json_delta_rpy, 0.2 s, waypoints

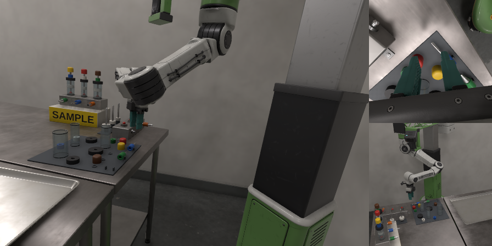R 556 206 104, 0 0 -100, -95 -32 0, 35. Base. Camera -314 545 373, 79 -56 -24, -55 -83 12

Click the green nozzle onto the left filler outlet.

{"arm": {"position": {"x": -41.5, "y": 32.7, "z": -6.2}, "rotation": {"roll": -0.4, "pitch": 0.3, "yaw": 12.5}}, "base": {"forward": -0.1, "left": 0.0, "turn_left": 0.0}}
